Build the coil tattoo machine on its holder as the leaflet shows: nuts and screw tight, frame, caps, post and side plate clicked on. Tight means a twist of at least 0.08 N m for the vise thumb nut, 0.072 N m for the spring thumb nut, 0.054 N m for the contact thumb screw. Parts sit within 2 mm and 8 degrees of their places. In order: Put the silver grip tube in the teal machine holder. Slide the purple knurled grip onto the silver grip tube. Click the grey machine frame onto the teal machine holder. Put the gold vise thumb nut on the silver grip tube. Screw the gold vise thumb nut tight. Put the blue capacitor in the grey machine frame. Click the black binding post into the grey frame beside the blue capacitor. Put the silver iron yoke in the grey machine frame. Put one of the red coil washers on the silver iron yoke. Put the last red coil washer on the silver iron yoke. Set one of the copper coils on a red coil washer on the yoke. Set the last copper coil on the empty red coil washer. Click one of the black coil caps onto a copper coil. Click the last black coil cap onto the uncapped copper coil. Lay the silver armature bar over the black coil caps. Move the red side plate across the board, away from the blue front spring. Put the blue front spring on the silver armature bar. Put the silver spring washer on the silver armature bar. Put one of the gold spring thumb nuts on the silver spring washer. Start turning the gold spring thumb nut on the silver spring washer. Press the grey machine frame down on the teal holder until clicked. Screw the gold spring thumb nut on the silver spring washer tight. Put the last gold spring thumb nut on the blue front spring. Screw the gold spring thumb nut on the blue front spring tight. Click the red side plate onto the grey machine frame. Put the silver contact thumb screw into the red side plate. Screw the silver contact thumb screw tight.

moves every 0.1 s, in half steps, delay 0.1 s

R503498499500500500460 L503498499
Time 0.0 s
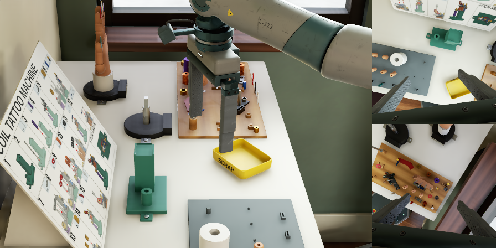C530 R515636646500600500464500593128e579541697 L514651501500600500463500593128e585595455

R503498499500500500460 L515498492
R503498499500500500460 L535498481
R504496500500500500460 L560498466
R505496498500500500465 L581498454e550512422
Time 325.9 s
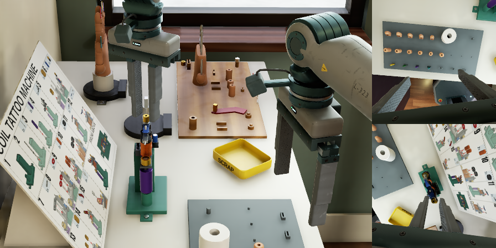C530 R483650515501600500412500548028e524581589 L547651451500600500475500597128e598597384

R502498501499490502500
R503498504500488500500
R503498504500488500500
R502498501500488500500
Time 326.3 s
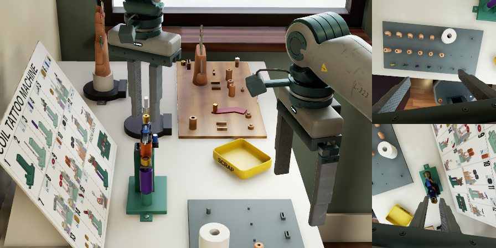C530 R483650515500600500409500542028e524581590 L547651451500600500475500597128e598597384

R502498501500488500500
R502498501500488500500
R504498502500490500500
R504498502500490500500
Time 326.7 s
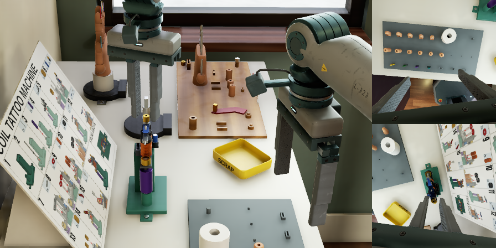C530 R483650515500600500406500535028e524581590 L547651451500600500475500597128e598597384

R501498503500488500500
R501498503500488500500
R501498503500488500500
R504498502500488500500
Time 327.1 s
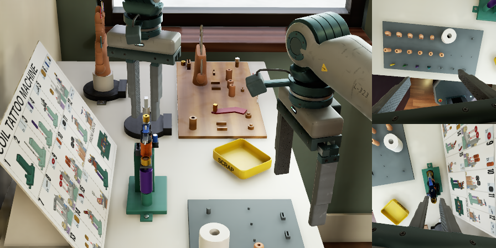C530 R483650515500600500404500529028e524581590 L547651451500600500475500597128e598597384

R502498501500488500500
R502498501500488500500
R502498501500490500500
R504498502500490500500
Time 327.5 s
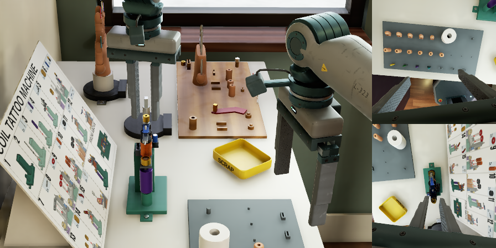C530 R483650515500600500402500521028e524581589 L547651451500600500475500597128e598597384

R503498504499488502500
R501498503499488502500
R501498503500488500500
hold
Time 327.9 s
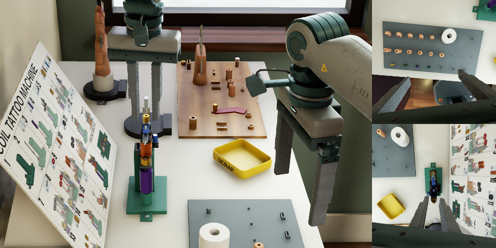C530 R483650515500600500401500514028e524581590 L547651451500600500475500597128e598597384

hold
hold
R504498502500496500500
R504498502500492500500
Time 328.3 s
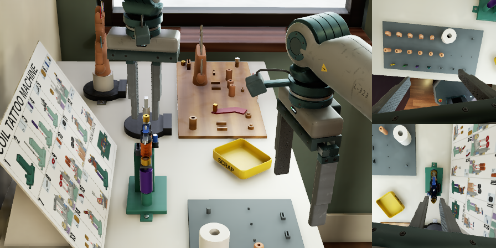C530 R483651515500600501401500511028e524581590 L547651451500600500475500597128e598597384

R502498501500490500500
R502498501499488502500
R502498501499488502500
R502498501500488500500
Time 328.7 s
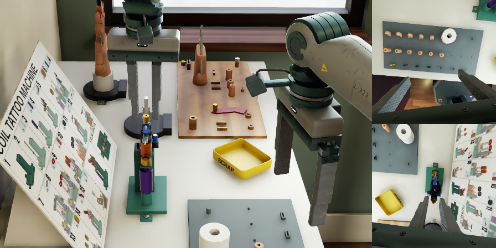C530 R483651515500600500400500505028e524581589 L547651451500600500475500597128e598597384

R501504503500490500500
R502512501
R504524502500496500500
R504530502
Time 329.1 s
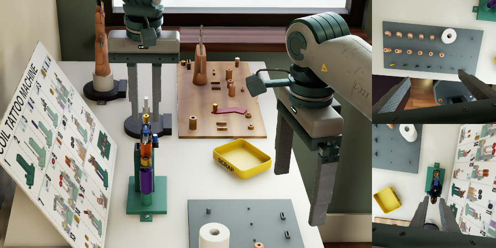C530 R483652515500600500400500499028e524581590 L547651451500600500475500597128e598597384

R501534503e503518495
R501532503e503516495
R501522503e501508494
Re501508494
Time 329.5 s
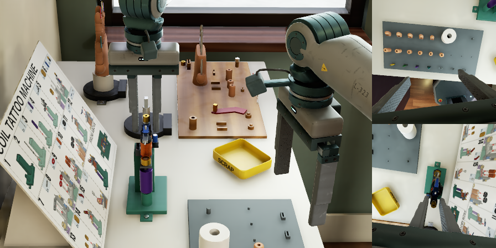C530 R483658515500600501400500498028e524584589 L547650451500600500475500597128e598597384

R502500501
hold
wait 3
R504496500
hold
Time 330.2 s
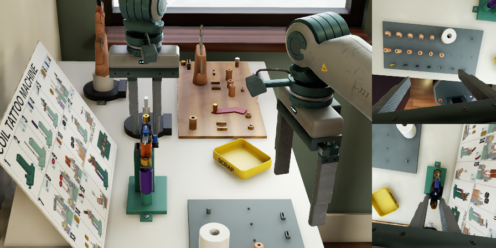C530 R483659515500600501400500498028e524585589 L547651451500600500475500597128e598597384

hold
hold
R502498501498500499472
hold
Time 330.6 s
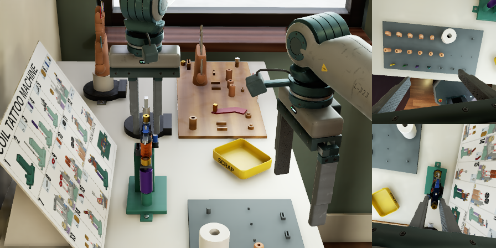C530 R483659515500600501400500498028e524585589 L547651451500600500475500597128e598597384

hold
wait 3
R503492504
R503488504
R502482501
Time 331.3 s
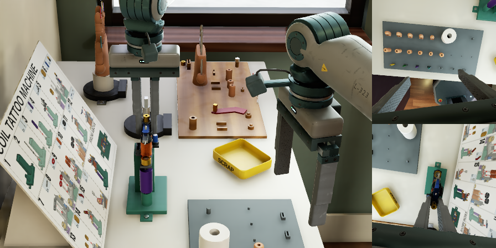C530 R483659515500600500400500498017e524585589 L547651451500600500475500597128e598597384

R502478501
hold
hold
R504492502
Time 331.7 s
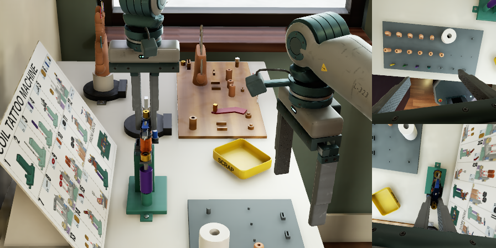C530 R483656515501600500400501498017e524584589 L547651451500600500475500597128e598597384

hold
hold
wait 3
R502500501
R502504501
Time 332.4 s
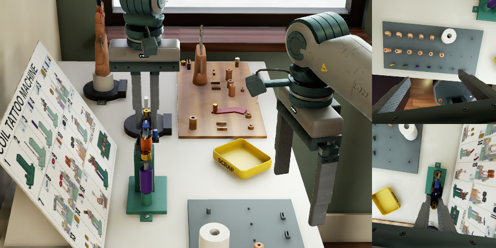C530 R483656515501600500400501498017e524584590 L547651451500600500475500597128e598597384

R502506501
R502506501
R504504502
R504502502
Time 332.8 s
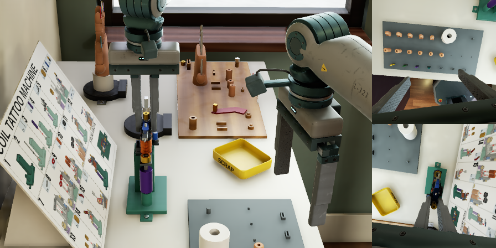C530 R483657515501600500400501498017e524585589 L547651451500600500475500597128e598597384

R504502502
R501502503
hold
hold
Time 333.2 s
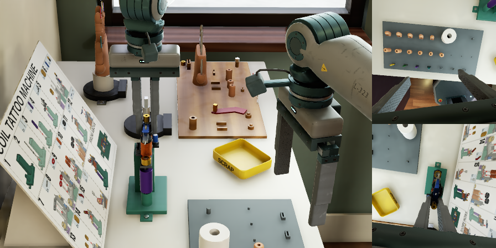C530 R483659515500600500400500498017e524585589 L547651451500600500475500597128e598597384

hold
R502502501
R502508501
R504512502
R504516502
R504522502
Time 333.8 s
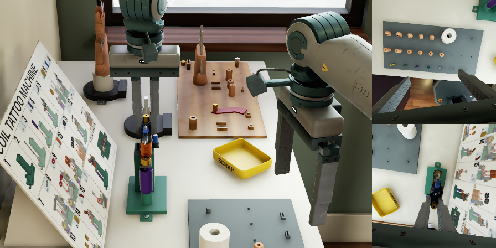C530 R483659515500600500400500498017e524586589 L547650451500600500475500597128e598597384

R502524501500500500500
R503524504
R503524504
hold
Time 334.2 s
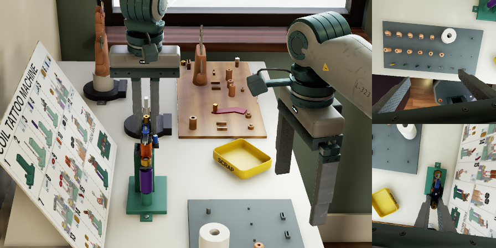C530 R483659514500600500400500498017e524586589 L547650451500600500475500597128e598597385

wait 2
R503518504
R503514504
R503508504
R503502504
R503496504
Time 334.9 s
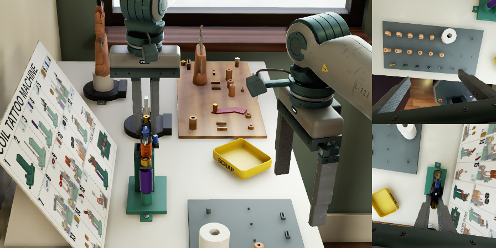C530 R483659514500600500400500498017e524586589 L547651451500600500475500597128e598597385

R503492504
R503490504
hold
hold
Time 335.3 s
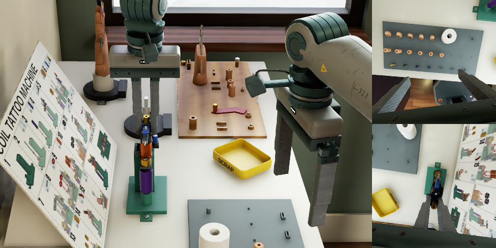C530 R483659514500600500400500498017e524586590 L547651451500600500475500597128e598597384

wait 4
R503492504
R503498504500500500510
R503498504500500500506
hold
R502500501
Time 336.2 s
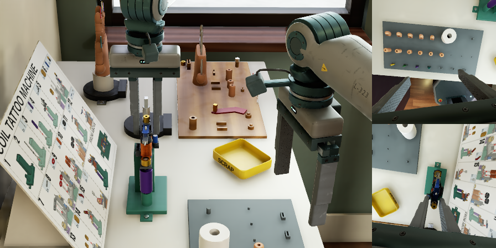C530 R483659515500600500400500498023e525586590 L547650451500600500475500597128e598597384

R500500500e500496491
R501490498
R503478499
R503470499
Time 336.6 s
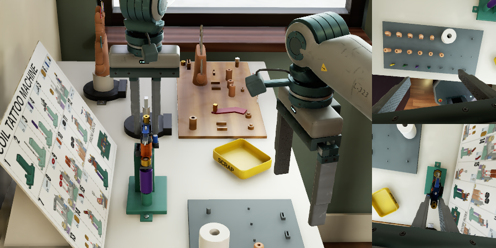C530 R483659515500600500400500498023e524585590 L547651451500600500475500597128e598597384

R502468501
R502472501
R502476501
R502484501
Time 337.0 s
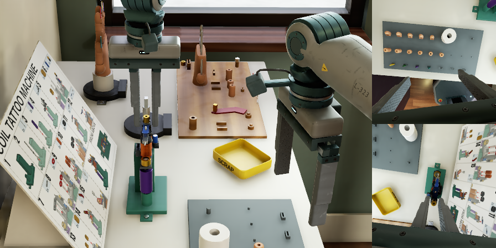C530 R483654514500600500400500498023e524582590 L547651451500600500475500597128e598597384

hold
hold
R502496501500500500493
hold
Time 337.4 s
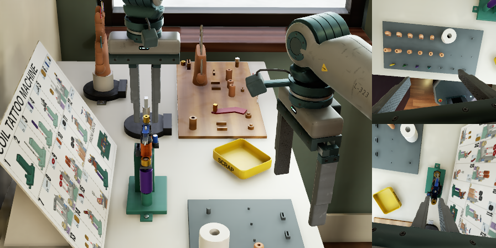C530 R483652514500600500400500498023e524581590 L547651451500600500475500597128e598597384

hold
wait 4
R504498502500496500500
R504498502500468500500
R504498502500436500500
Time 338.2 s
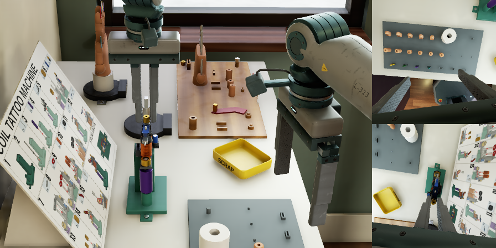C530 R483652514500600500400500498016e524581589 L547651451500600500475500597128e598597384

R502500501500414500500
R502500501500406500500e501498494
R501498503500406500500
R501496503500414500500
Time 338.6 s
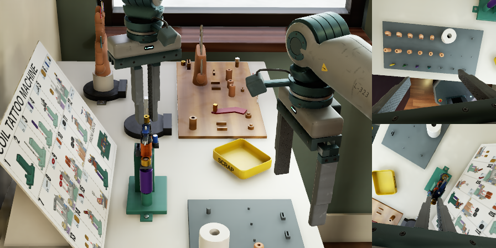C530 R483652514501600500411500454016e524581589 L547651451500600500475500597128e598597384

R504498502500440500500
hold
hold
hold
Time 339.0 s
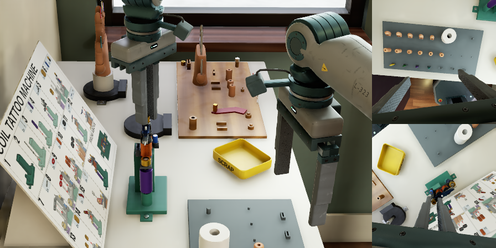C530 R483652514501600500436501423016e524581589 L547651451500600500475500597128e598596384

R501498503
R501498503499500502494
hold
hold
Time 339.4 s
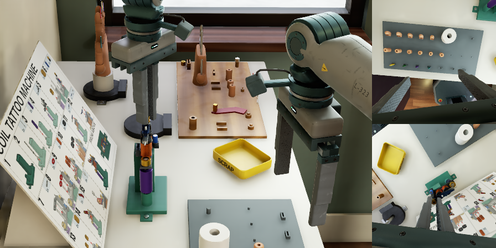C530 R483652514500600500437500422013e524581589 L547651451500600500475500597128e598596384

R502498501500500500497
hold
hold
R502498501500506500500
R502498501500538500500
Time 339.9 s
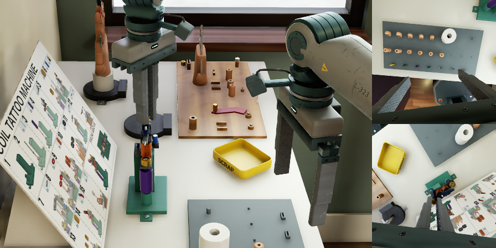C530 R483652514500600500437500423012e524581589 L547651451500600500475500597128e598596384

R502498501500576500500e499500493
R502498501500602500500
R502498501500606500500
R502498501500586500500
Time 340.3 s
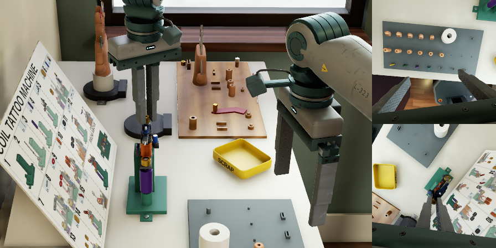C530 R483652514500600500409500458012e524581589 L547651451500600500475500597128e598597384

R502498501499562502500
R502498501499546502500
R502498501500540500500e502500496
R502498501500538500500
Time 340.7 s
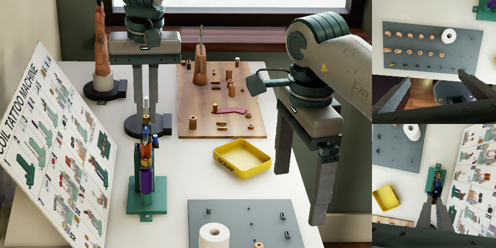C530 R483652514500600500400500497012e524582589 L547650451500600500475500597128e598597384

R502498501500540500500
R502498501500562500500
R502498501500588500500e502504496
R502498501500604500500
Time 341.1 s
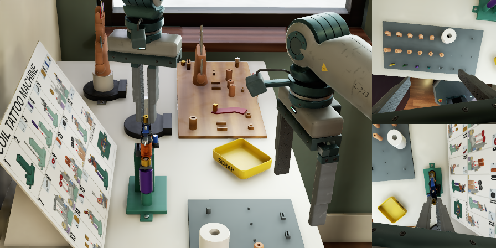C530 R483652514500600500404500528012e524582589 L547651451500600500475500597128e598597384

R502498501500604500500
R502498501500574500500
hold
hold
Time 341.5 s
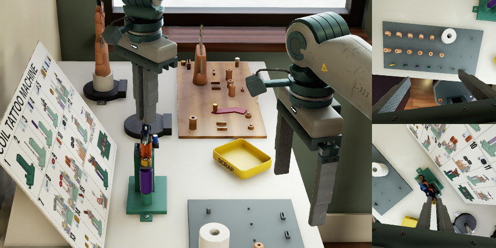C530 R483652514500600500433500574012e524582589 L547651451500600500475500597128e598597384

hold
hold
R502498501499500502504
hold
R503498504500494500500
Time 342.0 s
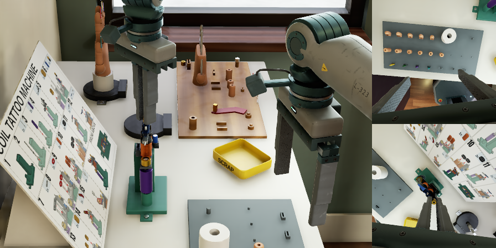C530 R483652514500600500434500576016e524583589 L547651451500600500475500597128e598597384

R503498504500458500500e499492497
R503498504500418500500
R502496501500388500500
R502496501500378500500
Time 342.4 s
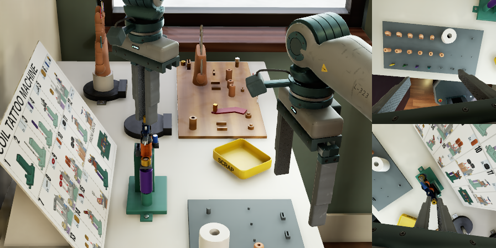C530 R483652514500600500419500559016e524582590 L547651451500600500475500597128e598597384

R504498502500376500500
R504500502500376500500e500494496
R502498501500376500500
R502496501500376500500
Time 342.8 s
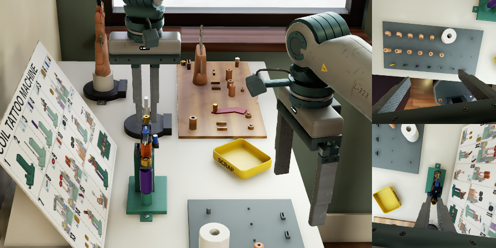C530 R483652514500600500401500488016e524581590 L547651451500600500475500597128e598597384

R502498501500376500500
R501498503500390500500
R501498503500464500500e502502496
R502498501500550500494
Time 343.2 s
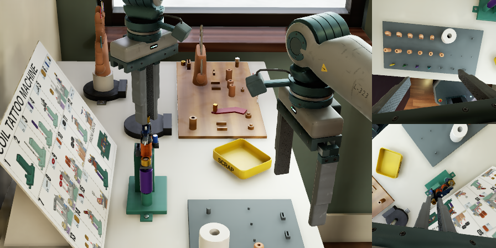C530 R483652514500600500436500423016e524581589 L547651451500600500475500597128e598597384

R504498502500610500500e502502496
R504498502500630500497
R504498502500634500500
R502498501500636500500e502506496
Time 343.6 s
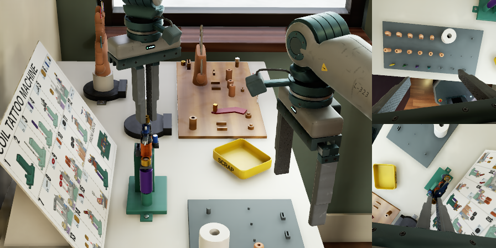C530 R483652514500600500408500460012e524581589 L547650451500600500475500597128e598597384

R502498501500636500500
R502498501500636500500e499502493
R502498501500636500500
R502498501500620500500
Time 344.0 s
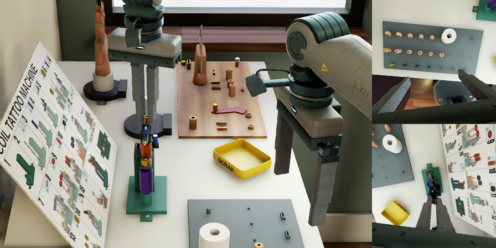C530 R483652514500600500409500541012e524582589 L547651451500600500475500597128e598597384

R502498501500542500500
R502498501499460502504e500498496
R502498501499424502500
R502498501500430500500
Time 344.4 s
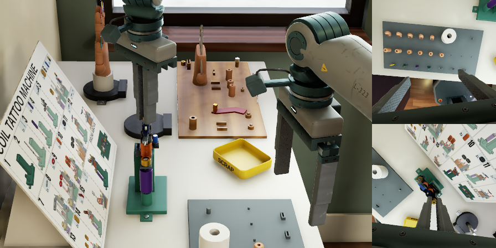C530 R483652514500600500429500571016e524582589 L547650451500600500475500597128e598597384

R503500504500446500500
R504498502500452500500
R501498503500456500500
R502498501500450500500
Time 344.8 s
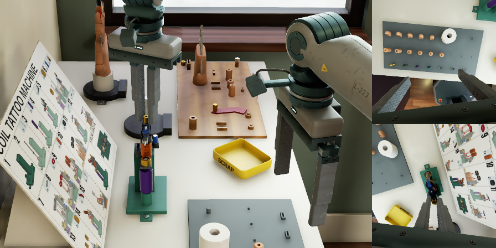C530 R483652514500600500408500538016e524582590 L547651451500600500475500597128e598597384

R502498501500424500500e501498494
R504498502500394500500
R502498501500374500500
R502498501500368500500e499494493
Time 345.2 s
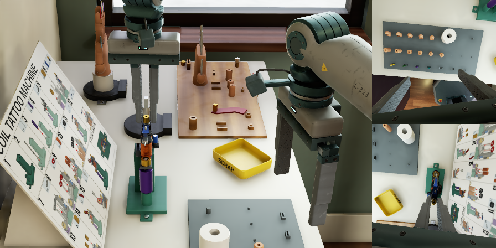C530 R483652514500600500400500495016e524581589 L547650451500600500475500597128e598597384

R502498501500366500500
R501496503499380502500
R503496504499454502500
R503498504500538500494
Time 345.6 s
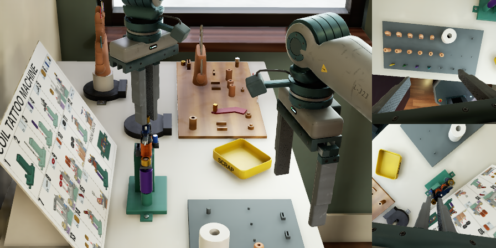C530 R483652514500600500434500425016e524581589 L547651451500600500475500597128e598598384

R504500502500598500500e501500494
R502500501500618500500
R502500501500624500497
R502498501500624500500
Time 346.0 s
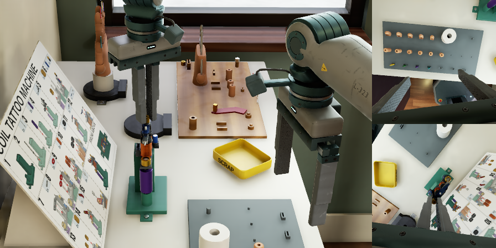C530 R483652514500600500411500455012e524580589 L547650451500600500475500597128e598597384

R502498501500624500500
R502498501500624500500e501506494
R502498501500624500500
R502498501499618502500
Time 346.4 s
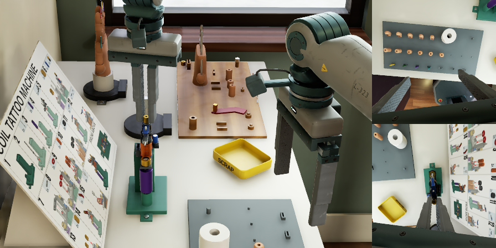C530 R483652514500600500405500530012e524582589 L547651451500600500475500597128e598597384

R502498501499582502500
hold
R502498501500512500500
hold
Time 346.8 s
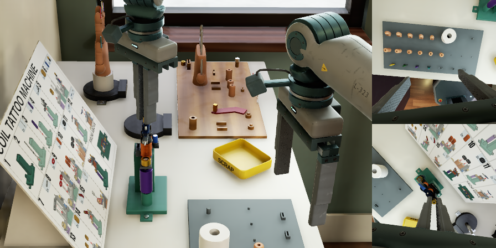C530 R483652514500600500434500575012e524583590 L547651451500600500475500597128e598597384

hold
R502498501498458499504e500496496
R502498501498414499500
R504498502500384500500
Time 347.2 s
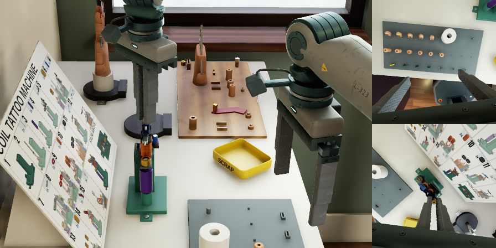C530 R483652514500600500430500572012e524582589 L547651451500600500475500597128e598597384

R503500504500378500500e500498496
R504498502500376500500
R501498503500376500500
R502496501499376502500e499498493
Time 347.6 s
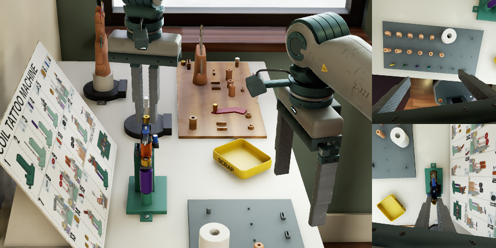C530 R483652514500600500400500507016e524581590 L547651451500600500475500597128e598597384

R502498501499376502500
R502498501500376500500
R504500502500390500500e499496493
R502498501500466500500
